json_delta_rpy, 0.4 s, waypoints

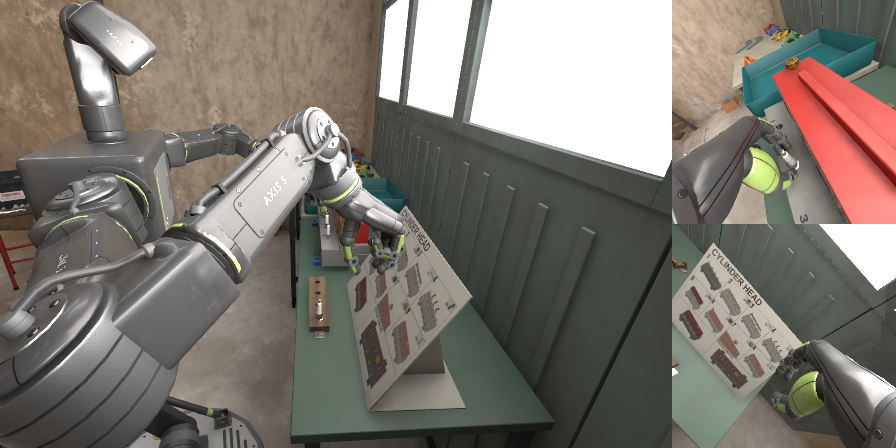R 411 -326 1136, -1 0 -100, 100 1 -1, 25, tips 15 27 124, 24 67 126, 6 67 125, -10 40 66, -21 39 60. L 580 412 924, 26 -7 -96, -26 -97 0, 28, tips 15 -26 124, 23 -69 125, 6 -70 125, -10 -40 66, -21 -39 60. Base. Camera 204 -732 1403, 32 86 -40, 94 -34 3

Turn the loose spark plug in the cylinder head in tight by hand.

{"right": {"position": {"x": 1.0, "y": 0.0, "z": -0.4}, "rotation": {"roll": -0.1, "pitch": 0.1, "yaw": 0.0}, "thumb": {"thumb_x": 0.0, "thumb_y": 0.1, "thumb_z": 0.0}, "index": {"index_x": 0.1, "index_y": 0.4, "index_z": 0.0}, "middle": {"middle_x": 0.0, "middle_y": 0.5, "middle_z": 0.0}, "ring": {"ring_x": -0.1, "ring_y": 0.0, "ring_z": -0.1}, "little": {"little_x": 0.3, "little_y": 0.0, "little_z": 0.1}}, "left": {"position": {"x": 1.2, "y": 17.5, "z": -0.8}, "rotation": {"roll": 0.0, "pitch": 0.2, "yaw": 0.0}, "grip": 0.23, "thumb": {"thumb_x": -0.1, "thumb_y": 0.8, "thumb_z": -0.1}, "index": {"index_x": 0.1, "index_y": -0.8, "index_z": 0.0}, "middle": {"middle_x": -0.1, "middle_y": -0.4, "middle_z": 0.0}, "ring": {"ring_x": 0.0, "ring_y": -0.1, "ring_z": -0.2}, "little": {"little_x": 0.3, "little_y": 0.0, "little_z": -0.5}}, "base": {"forward": 0.0, "left": -0.1, "turn_left": 0.0}}
